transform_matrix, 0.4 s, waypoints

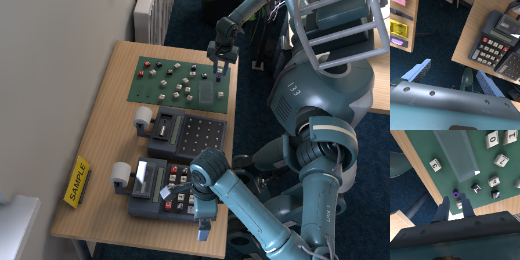R 312 -316 849, 0 -1 -100, 99 -16 0, 27. L 328 401 1066, 0 0 -100, 15 -99 0, 110. Base. Camera 353 848 1963, 2 -61 -79, -99 -11 7
right matrix: 0.160 0.987 0.000 0.312 0.987 -0.160 -0.006 -0.316 -0.006 0.001 -1.000 0.849; gripper: 0.027
left matrix: 0.989 0.149 -0.003 0.328 0.149 -0.989 -0.004 0.401 -0.003 0.003 -1.000 1.066; gripper: 0.110
base: 0.000 0.000 0.000

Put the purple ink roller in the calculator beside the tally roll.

right matrix: 0.160 0.987 -0.001 0.314 0.987 -0.160 -0.007 -0.317 -0.007 0.000 -1.000 0.823
